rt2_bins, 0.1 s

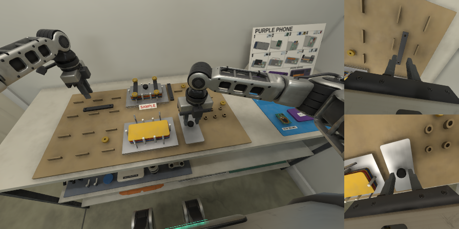R 411 -141 61, 0 0 -100, 0 -100 0, 36. L 600 271 109, 0 0 -100, 100 3 0, 27. Base. Head -10 50. Camera 116 -13 476, 63 -11 -77, -17 -99 0

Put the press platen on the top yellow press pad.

0 128 128 126 128 128 128 173 128 128 128 128 128 128 192 128 128 128 128 128
